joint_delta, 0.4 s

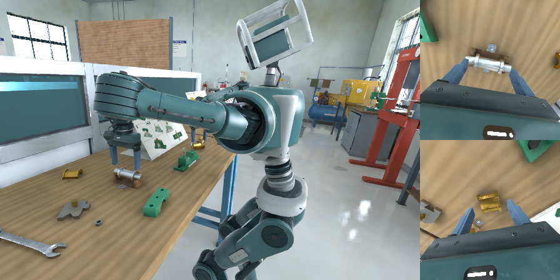R joints 107 48 -115 115 -85 75 -93, 410 -198 61, 1 0 -100, 39 92 0, 73. L joints 114 55 -121 105 100 -77 -39, 449 285 82, -1 1 -100, 99 11 -1, 91. Torso joints 354. Base. Camera -109 756 412, 41 -86 -31, -89 -44 6

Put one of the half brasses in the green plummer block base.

R479499492497479483504500
